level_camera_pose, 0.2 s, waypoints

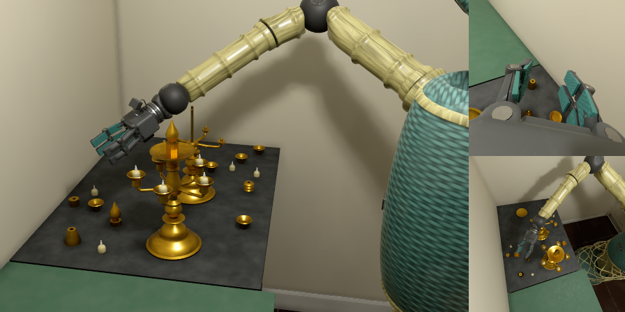R -315 549 1214, -70 43 -56, -62 1 78, 58. Camera 772, 1 42 91, 100 -3 0
R421637554430543444438501578058

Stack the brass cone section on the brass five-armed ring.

R415650546441549436427501568058
